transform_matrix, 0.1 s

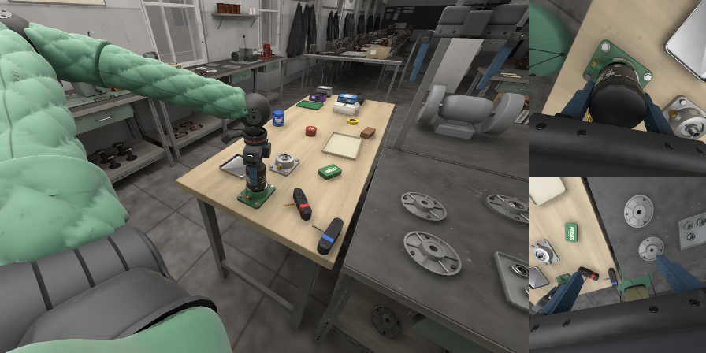R 742 39 382, 0 0 -100, 0 -100 0, 110. L 515 398 88, 0 0 -100, 89 45 0, 68. Base. Camera 129 58 482, 62 49 -62, 62 -79 0
right matrix: 1.000 0.000 -0.002 0.742 0.000 -1.000 -0.002 0.039 -0.002 0.002 -1.000 0.382; gripper: 0.110
left matrix: -0.452 0.892 0.000 0.515 0.892 0.452 0.001 0.398 0.001 0.001 -1.000 0.088; gripper: 0.068
base: 0.000 0.000 0.000

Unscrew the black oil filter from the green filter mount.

right matrix: 1.000 0.000 -0.001 0.742 0.000 -1.000 -0.002 0.039 -0.001 0.002 -1.000 0.382
left matrix: -0.153 0.988 -0.002 0.515 0.988 0.153 0.004 0.398 0.004 -0.002 -1.000 0.088; gripper: 0.083
